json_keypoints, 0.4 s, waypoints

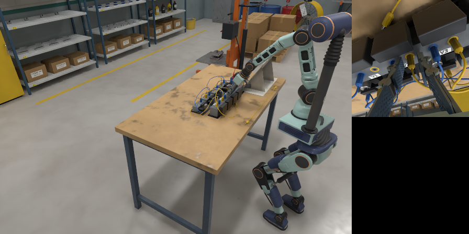R 517 142 106, 49 7 -87, -14 99 0, 29. Base. Camera -559 1472 944, 67 -51 -53, -62 -79 -2
{"arm": {"points": [458.0, 134.5, 210.1, 520.2, 118.2, 105.9, 513.2, 166.7, 105.6]}, "base": [0.0, 0.0, 0.000]}

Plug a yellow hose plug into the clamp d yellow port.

{"arm": {"points": [454.9, 128.3, 245.9, 500.4, 119.8, 132.6, 482.1, 165.2, 132.4]}, "base": [-0.1, 0.1, 0.000]}
